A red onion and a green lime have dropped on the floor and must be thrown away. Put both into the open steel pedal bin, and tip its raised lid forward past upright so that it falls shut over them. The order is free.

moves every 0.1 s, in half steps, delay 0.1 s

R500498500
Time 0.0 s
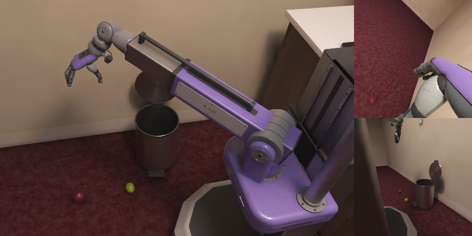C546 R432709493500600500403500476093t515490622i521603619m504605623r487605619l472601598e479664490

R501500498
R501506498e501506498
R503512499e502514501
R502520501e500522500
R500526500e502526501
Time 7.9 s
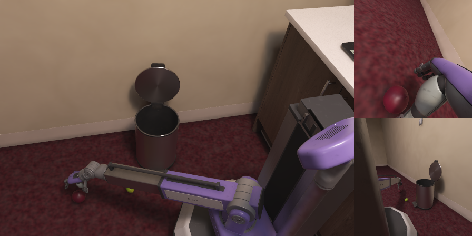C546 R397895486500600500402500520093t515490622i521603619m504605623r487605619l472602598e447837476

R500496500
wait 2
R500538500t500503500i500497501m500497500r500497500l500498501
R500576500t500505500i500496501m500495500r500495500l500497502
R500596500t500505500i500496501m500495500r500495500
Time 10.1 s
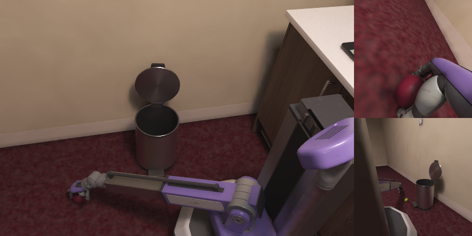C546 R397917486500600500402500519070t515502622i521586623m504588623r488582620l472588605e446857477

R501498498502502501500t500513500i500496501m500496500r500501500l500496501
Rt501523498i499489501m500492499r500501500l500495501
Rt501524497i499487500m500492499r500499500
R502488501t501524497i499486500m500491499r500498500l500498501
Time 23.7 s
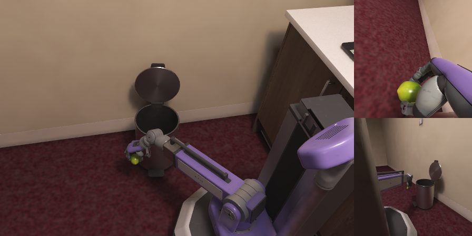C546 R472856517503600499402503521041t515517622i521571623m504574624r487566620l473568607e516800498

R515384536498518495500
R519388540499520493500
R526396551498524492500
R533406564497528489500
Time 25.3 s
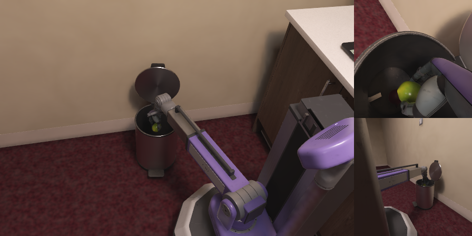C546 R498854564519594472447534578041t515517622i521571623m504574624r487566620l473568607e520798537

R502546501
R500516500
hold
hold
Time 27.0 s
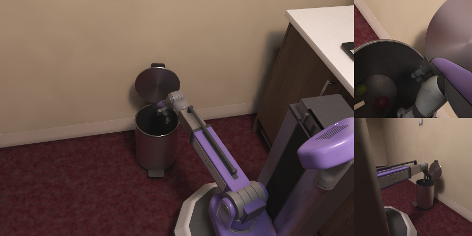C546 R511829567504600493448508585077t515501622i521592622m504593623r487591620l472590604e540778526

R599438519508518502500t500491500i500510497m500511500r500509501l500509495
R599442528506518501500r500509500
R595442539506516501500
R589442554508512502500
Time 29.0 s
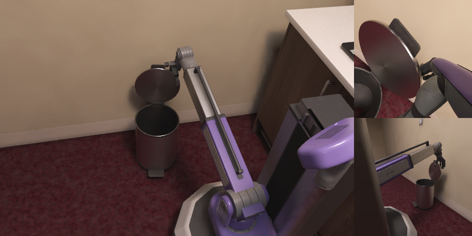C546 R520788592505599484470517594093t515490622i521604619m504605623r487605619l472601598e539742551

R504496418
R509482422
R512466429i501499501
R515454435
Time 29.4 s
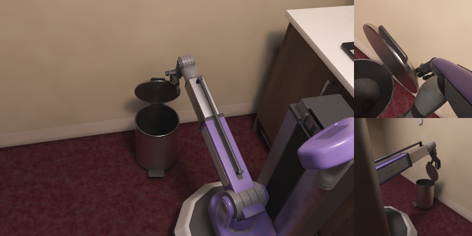C546 R522786576505599484470517594093t515490622i521604619m504605623r487605619l472601598e541740536

R515446440
R517442441
R516444442i499500500
R516446442
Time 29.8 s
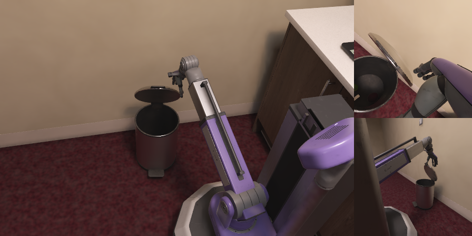C546 R525776564505599484470516594093t515490622i522603619m504605623r487605619l472601598e544732525

R513450448
R510466466
hold
hold
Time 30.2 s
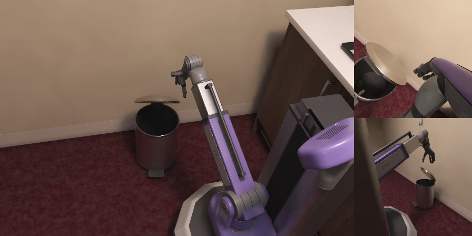C546 R527768556505599484470516594093t515490622i521603619m504605623r487605619l472601598e546727519

hold
hold
hold
hold
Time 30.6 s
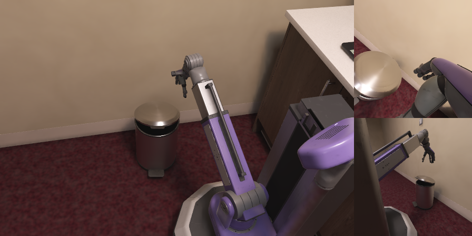C546 R527768556505599484470517594093t515490622i521603619m504605623r487605619l472601598e546726519

hold
hold
hold
hold
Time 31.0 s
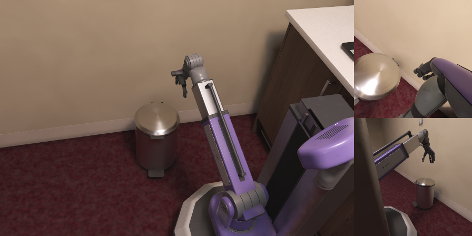C546 R527768556505599484470517594093t515490622i521603619m504605623r487605619l472601598e546727519

hold
hold
hold
hold
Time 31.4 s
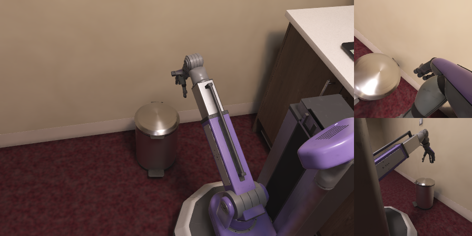C546 R527768556505599484470517594093t515490622i521603619m504605623r487605619l472601598e546727519

done
